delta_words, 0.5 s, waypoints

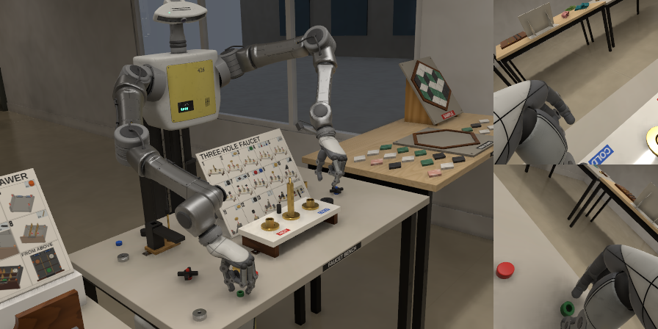R -56 694 1139, 0 100 0, 92 0 -40, 16, tips 15 28 134, 16 73 135, 7 47 80, -11 44 71. L 231 558 1540, -21 97 -12, -51 0 86, 38, tips 13 -14 127, 16 -88 128, 7 -47 80, -11 -43 71. Base. Camera 717, -2 30 95, 100 6 0

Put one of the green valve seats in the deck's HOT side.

R down 8 tipaway 0 open 1t500500500i500500500m500500500r500500500 L right 0 tipaway 0 close 1t500500499i500500500m500500500r500500500 B500500500
